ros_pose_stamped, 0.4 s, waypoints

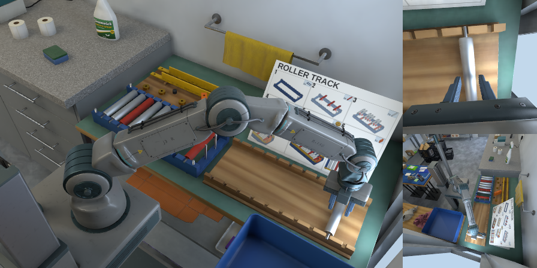R 454 -564 53, 2 -7 -100, 2 -100 7, 36. Base. Camera -247 -539 912, 59 39 -70, 56 -83 1
pose: {position: {x: 0.4540, y: -0.5640, z: 0.0535}, orientation: {x: 0.999, y: 0.010, z: 0.007, w: 0.034}}
gripper: {position: 0.0360}
base: {forward: 0.0000, left: 0.0000, turn_left: 0.000}

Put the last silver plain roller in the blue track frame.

pose: {position: {x: 0.4544, y: -0.5645, z: 0.0353}, orientation: {x: 0.999, y: 0.011, z: 0.001, w: 0.033}}
base: {forward: 0.0002, left: 0.0000, turn_left: -0.001}
